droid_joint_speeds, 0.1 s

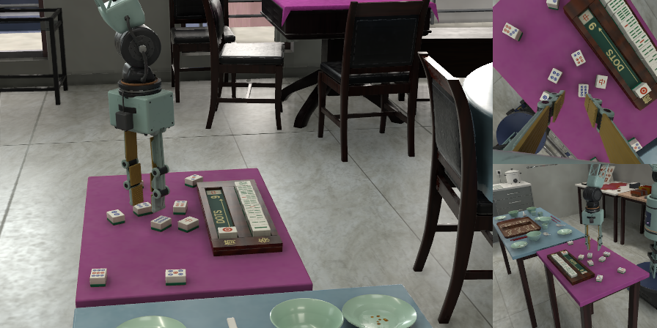R joints -36 48 108 -1 22 -33, 638 435 74, 2 0 -100, 94 -35 1, 55. Torso joints 161. Base. Camera 1344 -1052 736, -29 90 -34, 95 31 0

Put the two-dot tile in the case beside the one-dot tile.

[-0.19, -0.05, 0.28, -0.05, -0.18, 1.08, 0.69, 0.000, 0.000, 0.000, 0.00]
